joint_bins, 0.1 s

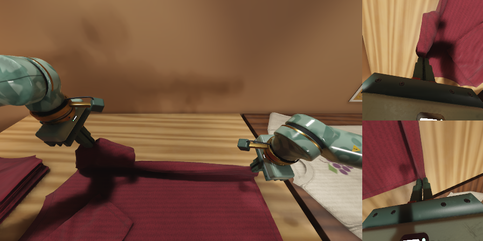R joints 91 60 -78 130 -146 107 -55, 482 -239 81, 33 0 -94, 94 0 33, 5. L joints 127 61 -99 120 125 -104 1, 498 271 178, 26 0 -97, -97 0 -26, 4. Torso joints 212. Base. Head 0 36. Camera 211 0 461, 81 0 -58, 0 -100 0

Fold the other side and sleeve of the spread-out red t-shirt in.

128 128 128 129 128 129 128 0 128 129 128 129 128 128 128 7 128 128 128 128 128 128
